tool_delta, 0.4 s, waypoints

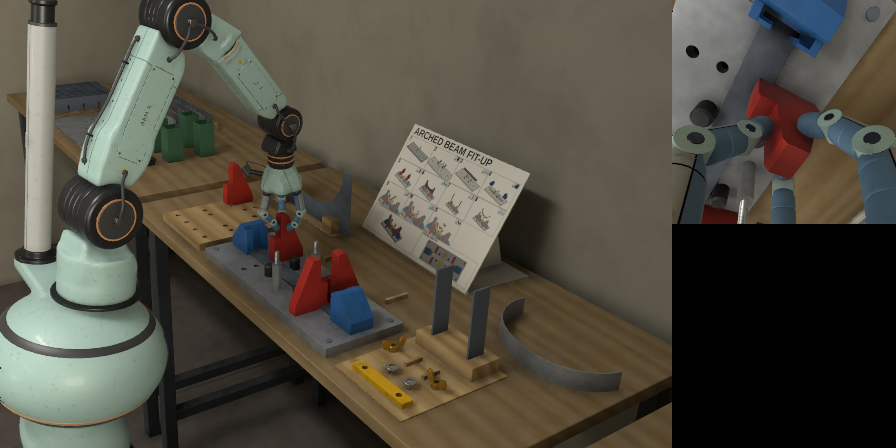R -96 732 1677, 2 99 10, 82 -8 57, 21, tips 0 -16 145, 17 10 146, -16 9 146. Base. Camera 1706, 1 40 92, 100 -4 0

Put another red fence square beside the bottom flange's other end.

R500500494500500500502t500498500i502501500m498502500
